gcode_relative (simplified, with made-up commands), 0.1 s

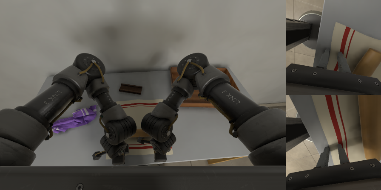R 239 -74 14, 0 0 -100, 100 -1 0, 26. L 228 106 14, 0 0 -100, 99 12 0, 26. Base. Head 0 54. Camera 124 0 667, 59 0 -81, 0 -100 0

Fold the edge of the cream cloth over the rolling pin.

T1 G91 G1 X0.2 Y-0.1 Z-1.0
T2 G91 G1 X0.2 Y0.4 Z-1.0
